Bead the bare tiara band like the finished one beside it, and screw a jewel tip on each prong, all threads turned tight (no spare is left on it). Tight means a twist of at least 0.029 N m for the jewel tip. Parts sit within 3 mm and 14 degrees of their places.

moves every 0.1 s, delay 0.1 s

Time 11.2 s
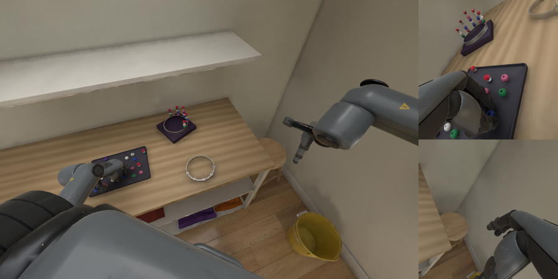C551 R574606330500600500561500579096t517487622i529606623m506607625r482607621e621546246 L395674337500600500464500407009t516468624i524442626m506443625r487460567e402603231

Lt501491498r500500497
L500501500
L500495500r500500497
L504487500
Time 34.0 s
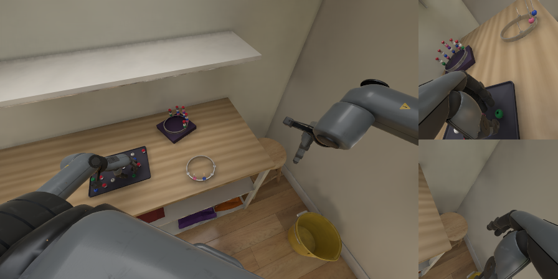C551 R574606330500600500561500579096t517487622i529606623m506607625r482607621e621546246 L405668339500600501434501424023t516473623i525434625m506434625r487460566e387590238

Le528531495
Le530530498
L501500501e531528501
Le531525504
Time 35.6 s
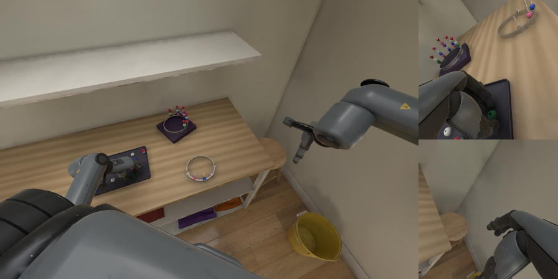C551 R574606330500600500561500579096t517487622i529606623m506607625r482607621e621546246 L407674339500600500435500424023t516473623i525434625m506434625r487460566e410612237

L500502500
hold
Lt501499501i500499500
Lt501498501i500503500m500504500
Lt500495500i500505500m500506500
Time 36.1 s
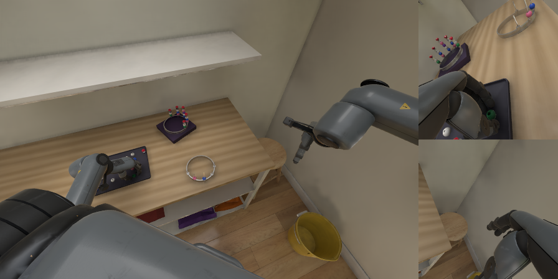C551 R574606330500600500561500579096t517487622i529606623m506607625r482607621e621546246 L407674339500600501435501424022t517473624i525434625m506434625r487460566e410612238

Lt500494500
Lt500493500i500505500m500506500
Li500505500m500506500
Lt500492499i500505500m500506499
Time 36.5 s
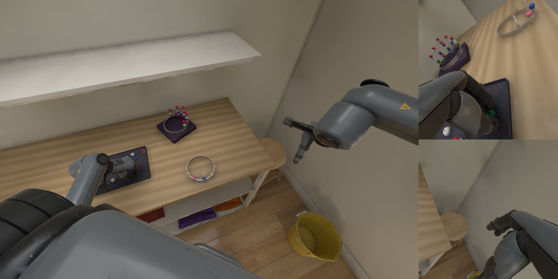C551 R574606330500600500561500579096t517487622i529606623m506607625r482607621e621546246 L407674339500600500435500424013t516470624i525440625m506441625r487460566e410612238

Lt500496499i500501500m500502499
L500503500t501492498i500502499m500502499r500500499
L500502500t501490497i500503498r500500497
L500496500500500500500i500504499m500503499
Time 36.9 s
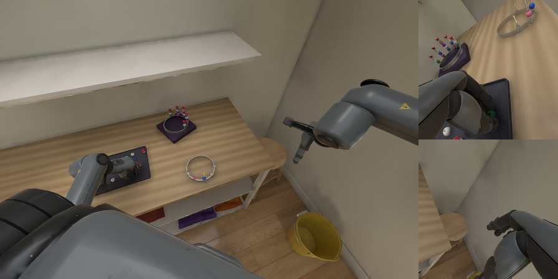C551 R574606330500600500561500579096t517487622i529606623m506607625r482607621e621546246 L407674339500600500435500424010t516469624i525441625m506443625r487460566e410612238

L503488501r500500497
L518482501m500504498r500500497
L536480501
L551482501e517507495
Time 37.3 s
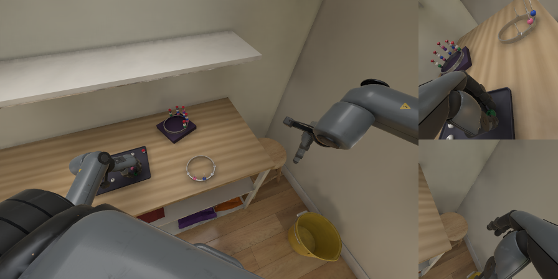C551 R575606330500600500561500579096t517487622i529606623m506607625r482607621e621546245 L413669339500600500435500424009t517467624i525441625m506443625r487460562e411611236

L560485502i500505498r500499498e522510497
L564487503
L564488502
L563487502e512507505
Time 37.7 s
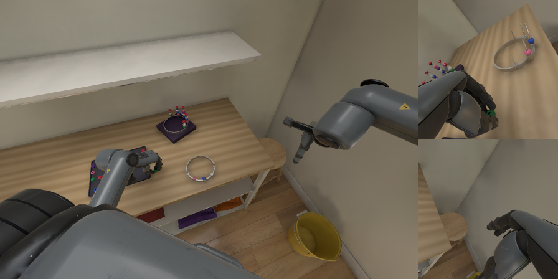C551 R574606330500600500561500579096t517487622i529606623m506607625r482607621e621546246 L439663340499600500435499424009t517467624i525441625m506443625r487459560e419615235

L562487502501500499500e509506509
L557490501e512507510
L549493501e504505513
L531501501500501499500e499502510
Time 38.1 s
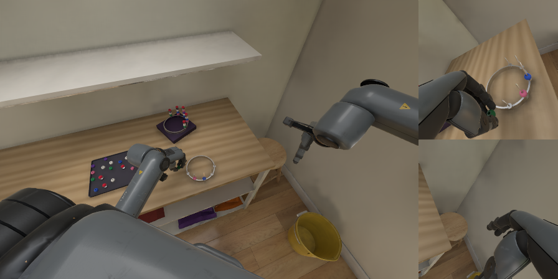C551 R574606330500600500561500579096t517487622i529606623m506607625r482607621e621546246 L465658340500600500435500424009t517467624i525441625m506443625r487459560e424618238

L513509500e501501504
L504508500e502500500
Le501500500
hold
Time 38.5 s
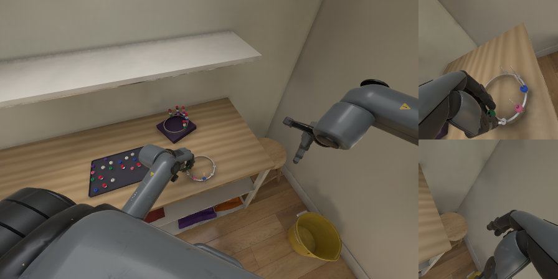C551 R574606330500600500561500579096t517487622i529606623m506607625r482607621e621546246 L471661341500600500434500425009t517467624i525441625m506443625r487459560e425619241

hold
L499502500
L499504499
L500505499
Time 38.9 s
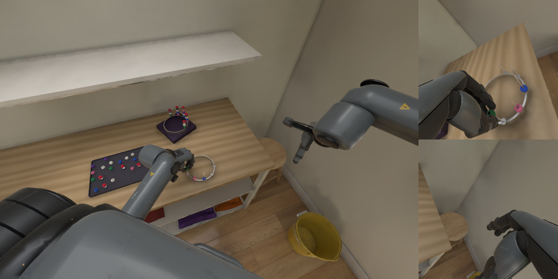C551 R574606330500600500561500579096t517487622i529606623m506607625r482607621e621546246 L471661341500600500434500425009t517467624i525441625m506443625r487459560e425619240

L500506500
L500507500t499493499
L500509500
L500513500
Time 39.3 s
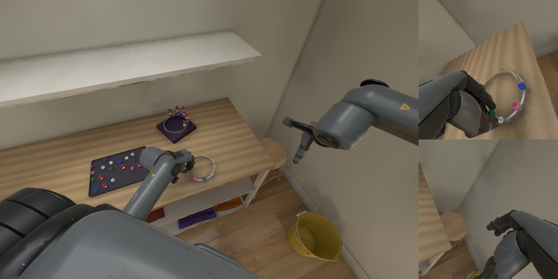C551 R574606330500600500561500579096t517487622i529606623m506607625r482607621e621546246 L471664341500600500434500425009t516468624i525441625m506443625r487459560e425619240

L500516500
L501514500
L500510500t501493498m500503499
hold
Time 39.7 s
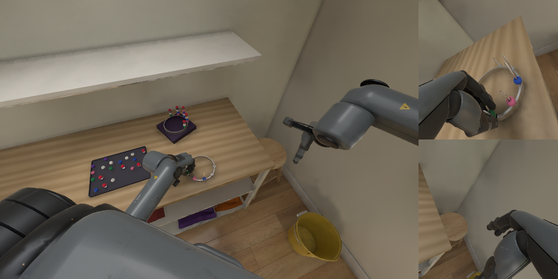C551 R574606330500600500561500579096t517487622i529606623m506607625r482607621e621546246 L471670341500600500434500425009t516468625i525441625m506443625r487459560e426619240

L500501499r500500501
hold
hold
L500499500t500494499i500504499
Lt500497499i500502499m500501499
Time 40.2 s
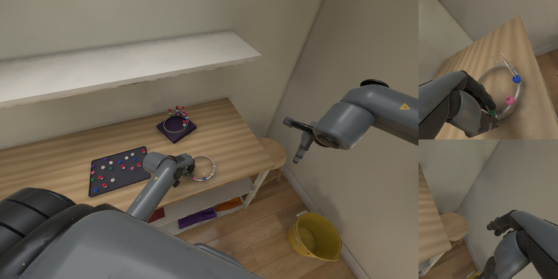C551 R574606330500600500561500579096t517487622i529606623m506607625r482607621e621546246 L471671340500600500434500425009t516468624i525441625m506443625r487459560e426619240

L500500500t500501500i500499500m500499500
L500500500
L500493500t500501500i500498500m500498500
L499484500t500502500i500498500m500497500
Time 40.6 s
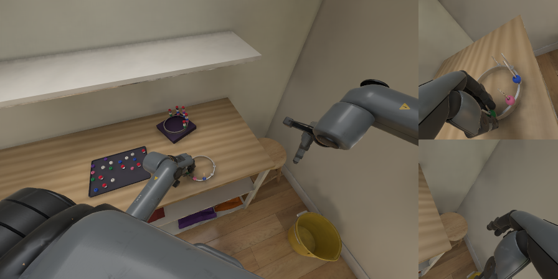C551 R574606330500600500561500579096t517487622i529606623m506607625r482607621e621546246 L471671340500600500434500425012t516469624i525440625m506442625r487459560e426619240

L496474500500499501500t500504500i500496500m500496500
L490468501500496500500t501505499i501494500m500492500r500501503
L469480504500489500500t501503499i500496500m500494500r500501504
L449496505499482500500t501501500r500501505
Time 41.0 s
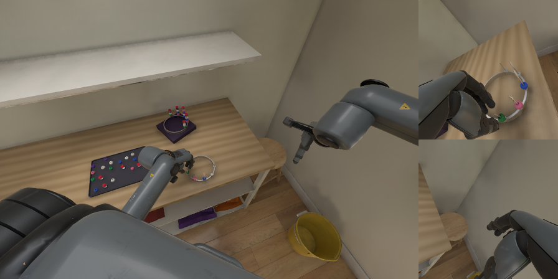C551 R574606330500600500561500579096t517487622i529606623m506607625r482607621e621546246 L469660341500600500436500423019t516472624i525436625m506438625r487459561e424619240

L439504505499478500500t500499500e491492485
L436506506500477500500r500500502e488491487
L435507507500477501500e495495490
L435506507500477501500e502499494
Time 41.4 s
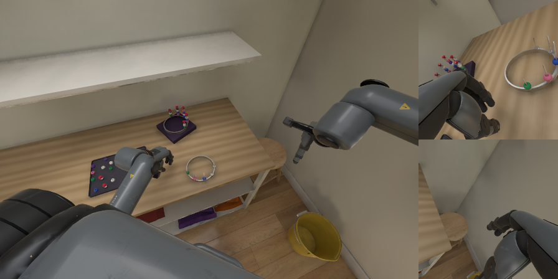C551 R574606330500600500561500579096t517487622i529606623m506607625r482607621e621546246 L444660343500600500463500407023t517473624i525434625m506434625r487460566e420616234

L435506507500477501500
L437506506500478501500
L442507506500479500500
L451508505501482500500
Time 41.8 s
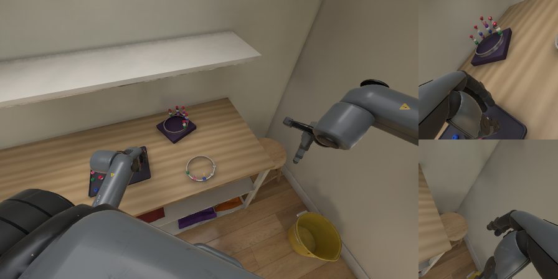C551 R574606330500600500561500579096t517487622i529606623m506607625r482607621e621546246 L415663346500600499497499400022t517473624i525434625m506434625r487460566e421616233

L470511503501489501500
L487513501500495501500e498500503
L496508501e496499501
Le498499500
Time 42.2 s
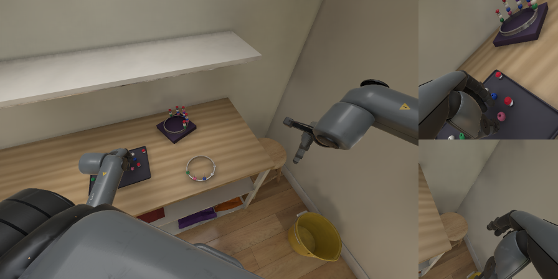C551 R574606330500600500561500579096t517487622i529606623m506607625r482607621e621546246 L400667347500600500516500401022t517473624i525434625m506434625r487460566e421616235

hold
hold
L502504500
L504507501
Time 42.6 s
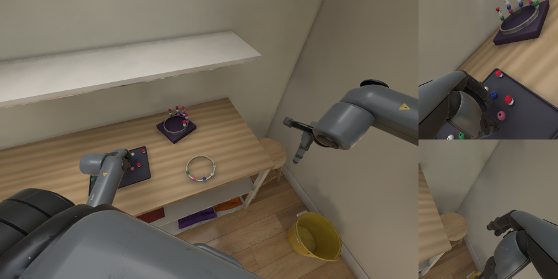C551 R574606330500600500561500579096t517487622i529606623m506607625r482607621e621546246 L400668347500600500516500401022t517473624i525434625m506434625r487460566e420616236

L504511502
L504515502
L502514501
L501509500
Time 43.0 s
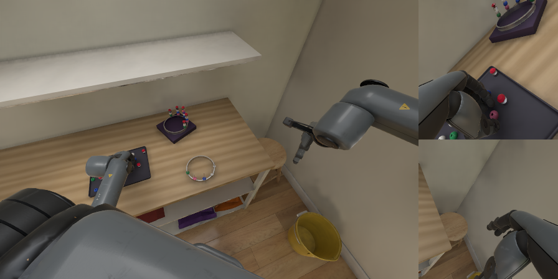C551 R574606330500600500561500579096t517487622i529606623m506607625r482607621e621546246 L402674348500600500516500401022t517473624i525434625m506434625r487460566e422617237

L500504499
hold
L500501500
hold
Lt500497500i500503500m500504500
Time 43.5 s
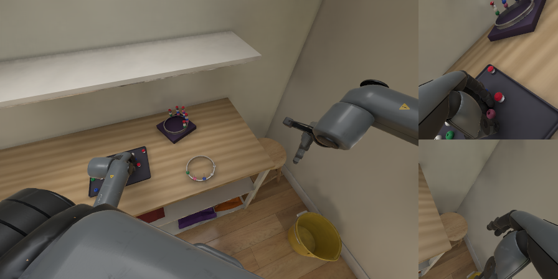C551 R574606330500600500561500579096t517487622i529606623m506607625r482607621e621546246 L402675348500600500516500401022t517473624i525434625m506434625r487460566e422617237

Lt500494500i499505500m500506500
Li499505500m500506500
Lt500494500i499506500m500506500
Lt500494500i499506500m500506500
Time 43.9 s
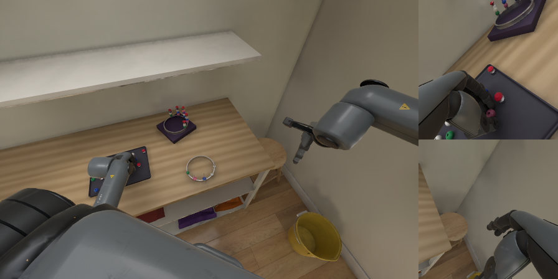C551 R574606330500600500561500579096t517487622i529606623m506607625r482607621e621546246 L402675348500600500516500401013t516468624i525439625m506439625r487460566e422617237

Lt500494500i499506500m500506500
Lt501496499i500502499m500502499
Lt501492497i500503498m500503497r500500499
L499501500r500500497
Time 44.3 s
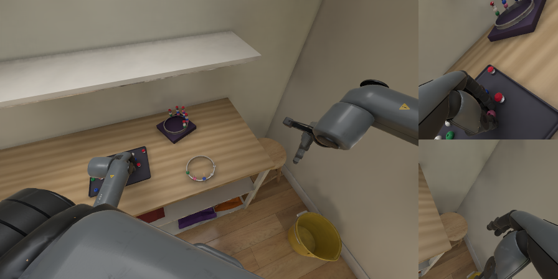C551 R574606330500600500561500579096t517487622i529606623m506607625r482607621e621546246 L402675348500600500516500401009t516468625i524442625m506443626r487460566e422617237

L499495500m500502499
L501486500r500500497
L507474499
L515467498m500504498r500500497
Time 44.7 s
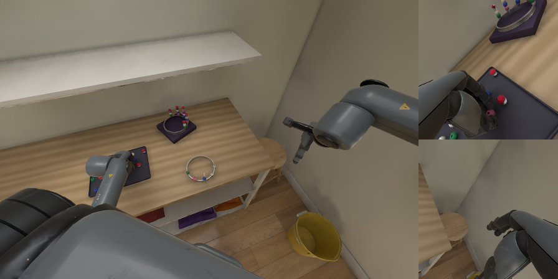C551 R574606330500600500561500579096t517487622i529606623m506607625r482607621e621546246 L402671348500600500516500401009t516466624i525441625m506442625r487460563e422617236

L531472497500498500500e499497493
L547481496500495500500e497497492
L558488496500495500500m500503499r500499499e498498495
L562492495500495500500e500500500
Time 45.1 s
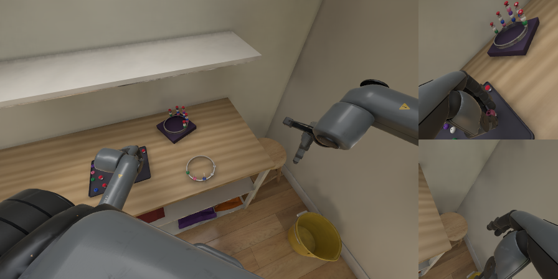C551 R574606330500600500561500579096t517487622i529606623m506607625r482607621e621546246 L418660347499600500520500402009t516467624i525441625m506442625r487460560e422616233

L563494494500495499500e506503504
L563494494500495499500e506505510
L564494495500496499500e508508515
L563494495500496499500e511510519
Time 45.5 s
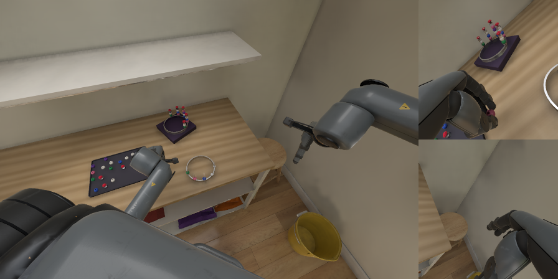C551 R574606330500600500561500579096t517487622i529606623m506607625r482607621e621546246 L446657344499600500528500404009t516467624i525441625m506442625r487459560e423617235

L563494495500495499500e515510523
L563495494500495500500e514509530
L563495494500496500500e514509535
L561495494500496499500e519508537
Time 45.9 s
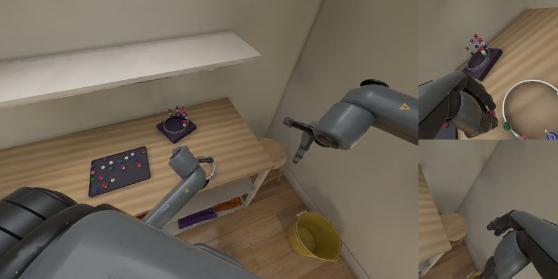C551 R574606330500600500561499579096t517487622i529606623m506607625r482607621e621546246 L475655342499600500535501406009t516467624i525441625m506442625r487459560e429621245

L556496495499496499500e518505540
L547498496499497499500e518503535
L529505498500498499500e513502518
L513510498
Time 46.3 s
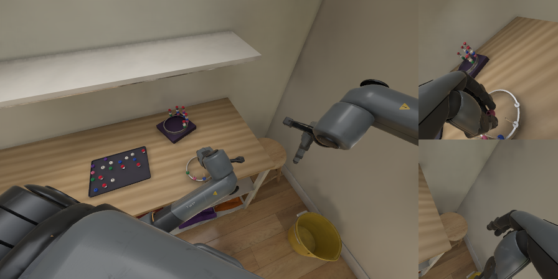C551 R574606330500600500561500579096t517487622i529606623m506607625r482607621e621546246 L497654340500600500540501408009t516467624i525441625m506442625r487459560e437624262

L503507499
hold
L499501500
hold
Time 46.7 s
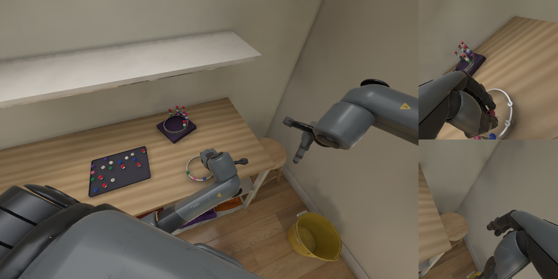C551 R574606330500600500561500579096t517487622i529606623m506607625r482607621e621546246 L499657340500600500541500409009t516467624i525441625m506442625r487459560e439624263

L500500500499500501500
L501501500499500502500e500499506
L502503500498500502500e499499510
L501504500498500503500e500499511
